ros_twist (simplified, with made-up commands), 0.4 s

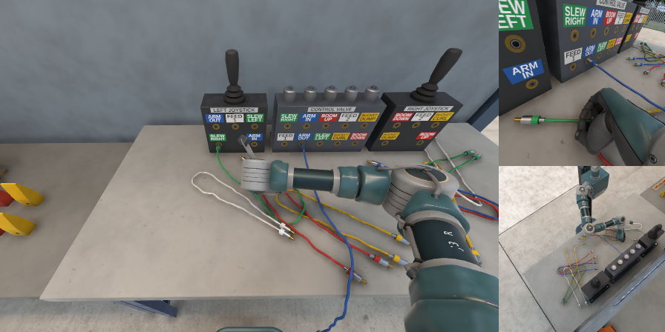R 573 -60 -1, 41 23 -88, 46 -89 -2, 0, tips 17 37 107, 19 51 108, 6 45 63, -10 42 56, -22 42 51. Base. Head 0 47. Camera 133 -3 520, 68 0 -73, 0 -100 0

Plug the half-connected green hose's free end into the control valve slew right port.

twist: {linear: {x: -0.023, y: 0.076, z: 0.000}, angular: {x: 0.00, y: 0.01, z: -0.69}}
gripper: {position: 0.000}
thumb: {thumb_x: 0.000, thumb_y: 0.000, thumb_z: 0.000}
index: {index_x: 0.000, index_y: 0.000, index_z: 0.000}
middle: {middle_x: 0.000, middle_y: 0.000, middle_z: 0.000}
ring: {ring_x: -0.002, ring_y: 0.002, ring_z: 0.001}
little: {little_x: 0.000, little_y: 0.000, little_z: 0.000}
cmd_vel: {linear: {x: 0.000, y: 0.000}, angular: {z: 0.000}}
head: {pan: 0.00, tilt: 0.00}
